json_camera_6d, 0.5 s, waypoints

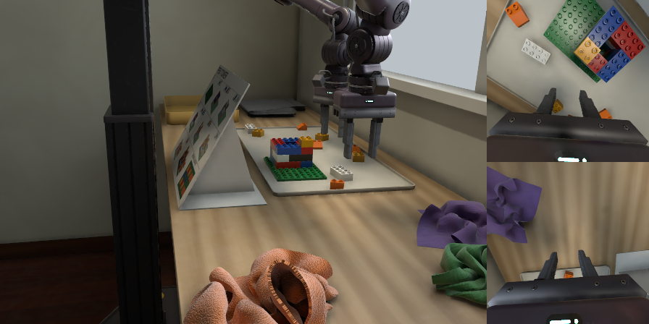R 234 -20 958, -1 96 29, -99 3 -14, 40. L 243 -84 1293, -1 96 29, -69 -21 69, 45. Base. Camera 394, 1 -96 -29
{"right": {"position": [0.234, -0.020, 0.958], "rotation": [0.140, 0.287, -0.948, -0.990, 0.031, -0.137], "gripper": 0.040}, "left": {"position": [0.243, -0.084, 1.293], "rotation": [-0.722, 0.195, -0.663, -0.692, -0.213, 0.690], "gripper": 0.045}, "base": [0.000, 0.000, 0.000]}

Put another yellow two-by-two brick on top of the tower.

{"right": {"position": [0.234, -0.020, 0.958], "rotation": [0.140, 0.287, -0.948, -0.990, 0.031, -0.137], "gripper": 0.040}, "left": {"position": [0.319, -0.058, 1.340], "rotation": [-0.176, 0.287, -0.942, -0.984, -0.056, 0.167], "gripper": 0.045}, "base": [0.000, 0.000, 0.000]}
